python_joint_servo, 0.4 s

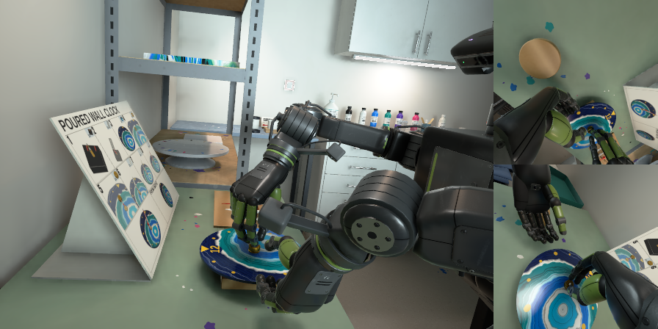R joints 99 20 -89 97 75 -65 42, 499 48 911, -1 -2 -100, 77 64 -1, 8, tips 15 35 124, 24 58 125, 6 58 125, -10 40 66, -21 39 59. L joints 113 63 -114 107 -61 49 -48, 496 168 926, 24 -94 -25, -10 -28 95, 35, tips 15 -23 124, 21 -72 125, 4 -74 126, -12 -76 122, -27 -80 110. Torso joints 289. Base. Camera 590 604 1181, -11 -97 -24, -99 9 9
right.servo_j([1.721, 0.347, -1.561, 1.686, 1.302, -1.128, 0.736])
right.gripper.move(0.008)
right.move_thumb(0.015, 0.035, 0.124)
right.move_index(0.024, 0.058, 0.125)
right.move_middle(0.006, 0.058, 0.125)
right.move_ring(-0.010, 0.040, 0.066)
right.move_little(-0.021, 0.039, 0.059)
left.servo_j([1.972, 1.107, -1.987, 1.872, -1.061, 0.863, -0.844])
left.gripper.move(0.035)
left.move_thumb(0.015, -0.023, 0.124)
left.move_index(0.021, -0.072, 0.125)
left.move_middle(0.004, -0.074, 0.126)
left.move_ring(-0.012, -0.076, 0.122)
left.move_little(-0.027, -0.080, 0.110)
torso.move(0.289)
base.move(0.000, 0.000, 0.000)

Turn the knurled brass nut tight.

right.servo_j([1.594, 0.329, -1.411, 1.428, 1.768, -1.134, -0.336])
right.move_index(0.024, 0.058, 0.126)
left.servo_j([1.974, 1.107, -1.989, 1.872, -1.060, 0.863, -0.845])
